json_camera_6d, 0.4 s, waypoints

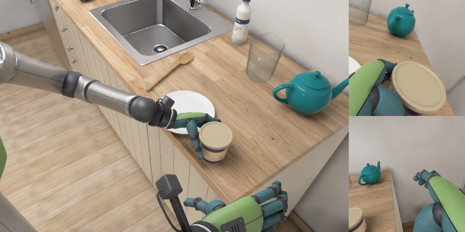R 107 143 534, 8 -8 99, 98 -19 -10, 96, tips 15 -34 108, 21 127 109, 4 128 111, -13 128 107, -29 121 88. L 113 80 829, 60 80 -1, -71 52 -47, 96, tips 15 10 124, 21 -103 125, 4 -104 125, -12 -104 122, -28 -103 103. Camera 1630, 0 -67 -74
{"right": {"position": [0.107, 0.143, 0.534], "rotation": [-0.197, -0.978, -0.067, 0.977, -0.190, -0.097], "gripper": 0.096, "thumb": [0.015, -0.034, 0.108], "index": [0.021, 0.127, 0.109], "middle": [0.004, 0.128, 0.111], "ring": [-0.013, 0.128, 0.107], "little": [-0.029, 0.121, 0.088]}, "left": {"position": [0.113, 0.080, 0.829], "rotation": [0.374, -0.292, -0.880, -0.709, 0.521, -0.474], "gripper": 0.096, "thumb": [0.015, 0.010, 0.124], "index": [0.021, -0.103, 0.125], "middle": [0.004, -0.104, 0.125], "ring": [-0.012, -0.104, 0.122], "little": [-0.028, -0.103, 0.103]}}

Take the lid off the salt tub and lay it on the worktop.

{"right": {"position": [0.115, 0.098, 0.569], "rotation": [-0.228, -0.969, 0.092, 0.972, -0.232, -0.032], "gripper": 0.096, "thumb": [0.015, -0.021, 0.118], "index": [0.021, 0.113, 0.120], "middle": [0.004, 0.115, 0.120], "ring": [-0.013, 0.115, 0.117], "little": [-0.028, 0.110, 0.098]}, "left": {"position": [0.113, 0.080, 0.829], "rotation": [0.374, -0.292, -0.880, -0.709, 0.521, -0.475], "gripper": 0.083, "thumb": [0.015, 0.002, 0.124], "index": [0.021, -0.095, 0.125], "middle": [0.004, -0.096, 0.125], "ring": [-0.012, -0.096, 0.122], "little": [-0.028, -0.098, 0.106]}}
